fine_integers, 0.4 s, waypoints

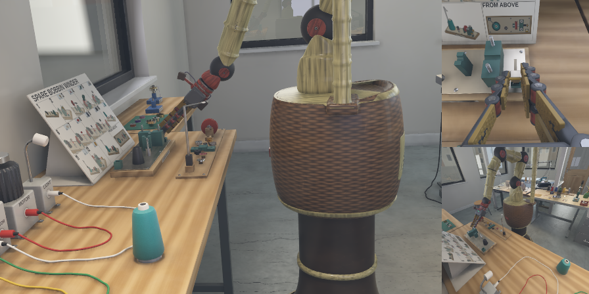R 567 -48 74, 73 12 -67, 17 -98 2, 18. Base. Camera -76 1525 471, 27 -92 -28, -96 -26 -7
56665,-4751,7428,-28135,-2541,-12456,1810,0,0,0

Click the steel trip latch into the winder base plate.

56612,-4837,6889,-28112,-2638,-12433,943,14,-22,-1
